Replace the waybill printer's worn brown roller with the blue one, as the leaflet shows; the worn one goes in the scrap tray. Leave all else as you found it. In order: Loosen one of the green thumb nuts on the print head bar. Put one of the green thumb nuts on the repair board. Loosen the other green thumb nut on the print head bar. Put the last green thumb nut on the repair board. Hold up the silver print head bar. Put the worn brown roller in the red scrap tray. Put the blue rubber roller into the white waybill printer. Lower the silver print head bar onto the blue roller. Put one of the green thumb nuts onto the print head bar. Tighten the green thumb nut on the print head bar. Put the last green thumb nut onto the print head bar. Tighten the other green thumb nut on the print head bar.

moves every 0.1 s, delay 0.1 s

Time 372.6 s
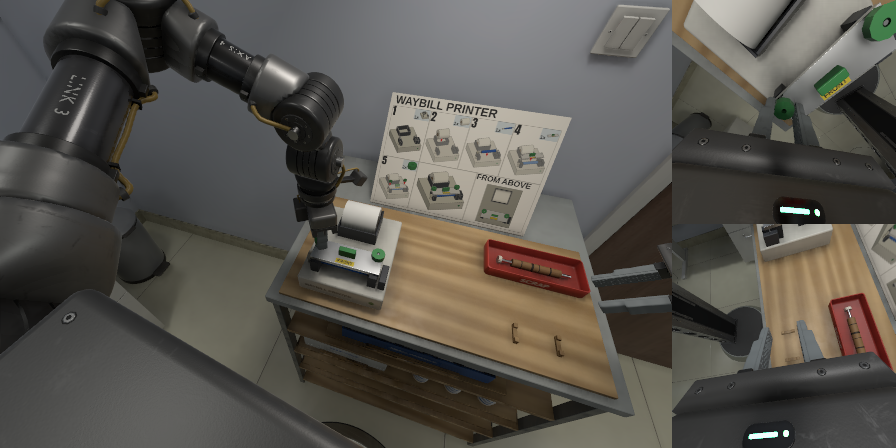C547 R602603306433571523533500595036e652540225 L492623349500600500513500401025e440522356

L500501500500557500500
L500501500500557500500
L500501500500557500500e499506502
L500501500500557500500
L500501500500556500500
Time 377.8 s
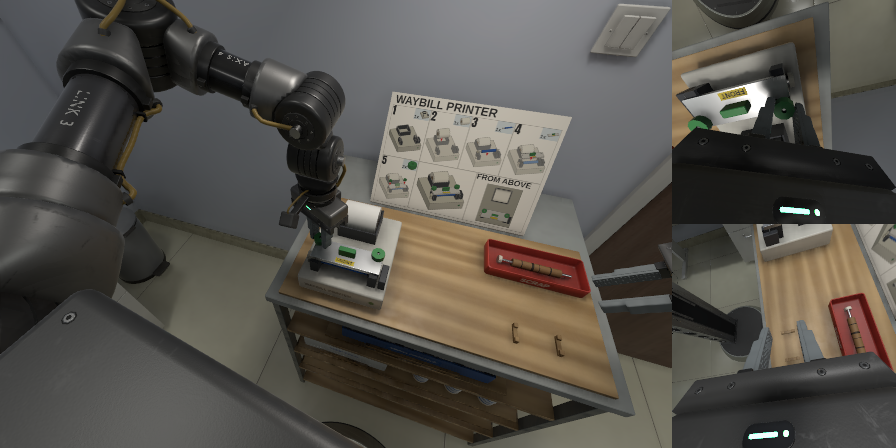C547 R602603305433571523533500595036e652540225 L493623349500600500431500572026e438529358

L500500500500524500500e501495499
L500500500500544500500
L500500500500555500500
L500500500499556500500e500496499
L500500500499557500500
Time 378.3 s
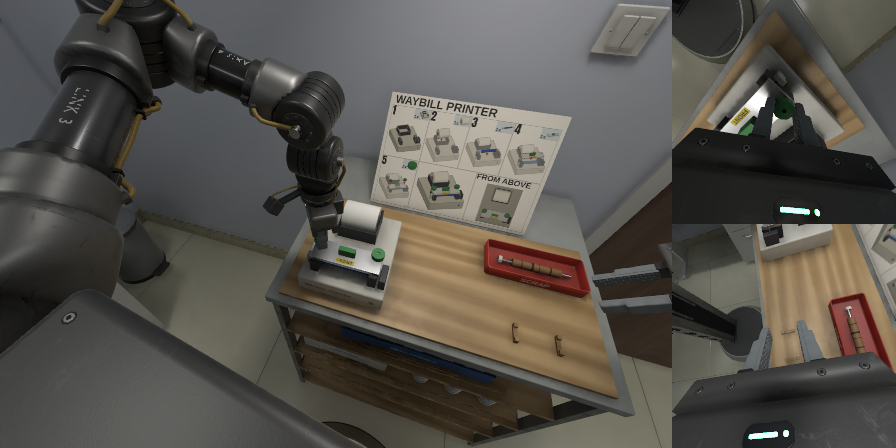C547 R602603305433571523533500595036e652540225 L493623349500600500488500599026e438528358

L500500500500556500500
L500500500500557500500e501495499
L500500501499557500500
L500500501500556500500
L500500501500557500500e502495499
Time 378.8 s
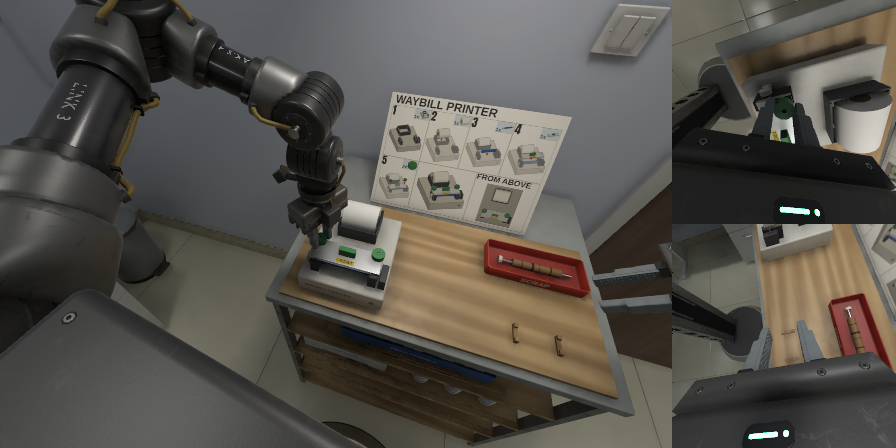C547 R602603306433571523533500595036e652540225 L493623349500600500580500560026e439525357

L500500501500557500500
L500500501500556500500
L500500501500557500500e503494498
L500500501500557500500
L500500501500557500500
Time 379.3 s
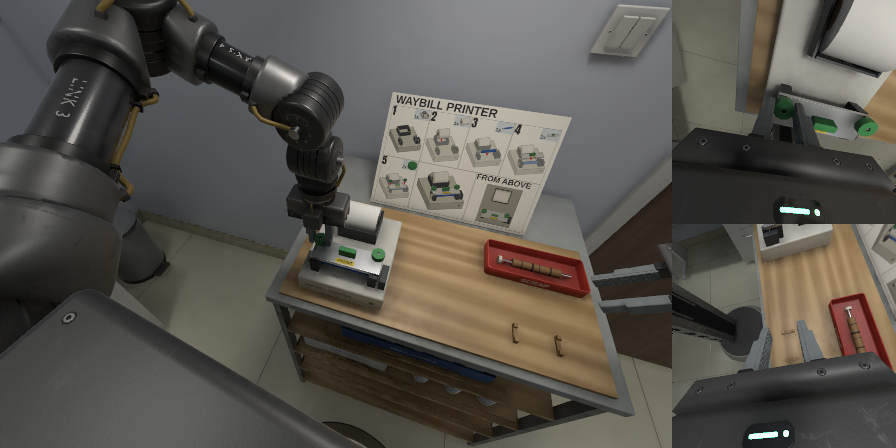C547 R602603306433571523533500595036e652540225 L493623349500600500592500461026e440523357

L500500501500557500500
L500500501500557500500e501495499
L500500501500556500500
L500500501500556500500
L500500501500557500500e502494498
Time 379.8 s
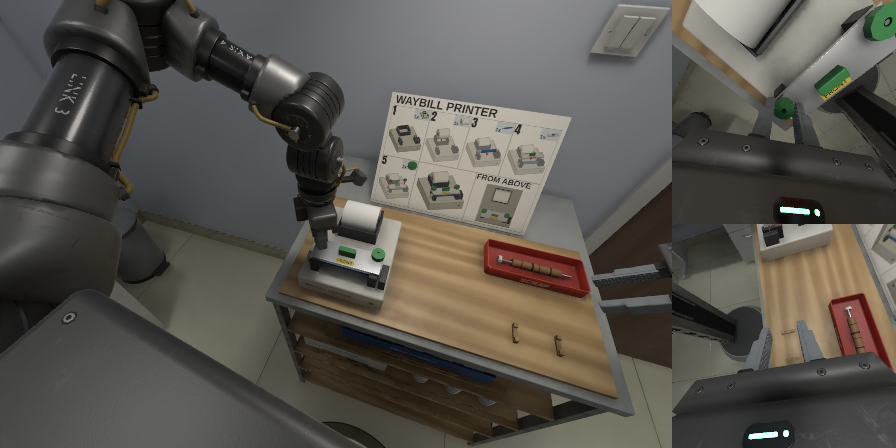C547 R602603306433571523533500595036e652540225 L492623349500600500502500400026e441521356

L500500500500557500500e500499500
L500500500500557500500
L500500500500557500500
L500500500500557500500
L500500500500557500500
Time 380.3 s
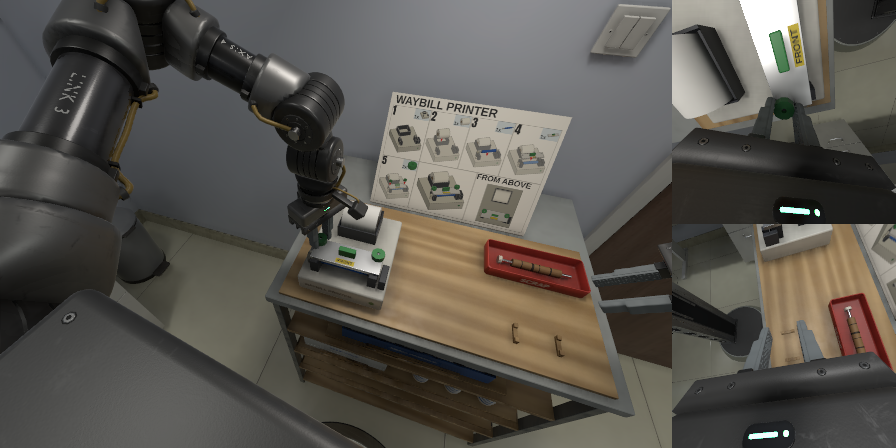C547 R602603305433571523533500595036e652540225 L492623349500600500420500440026e441521356

L500500500500553500500
L500500500500533500500
L500500500500512500500
hold
hold
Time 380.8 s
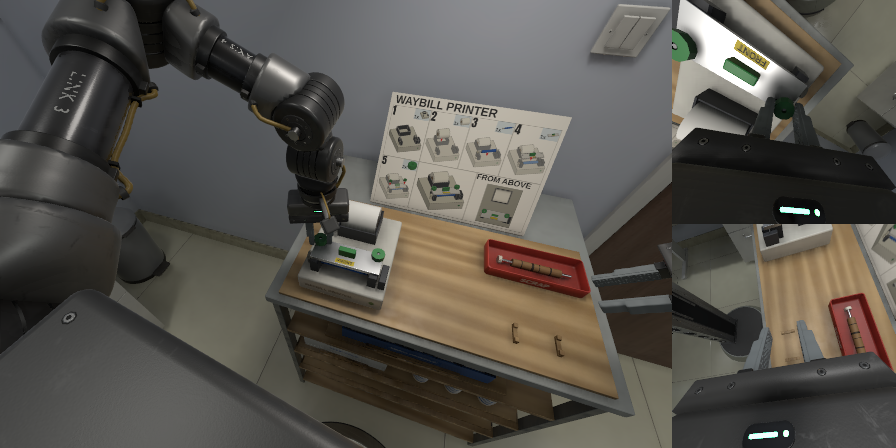C547 R602603305433571523533500595036e652540225 L492623349500600500400500497026e441520355

L500500500500500500510
L500500500500500500508
hold
hold
L500500500500496500500
L500500500500477500500
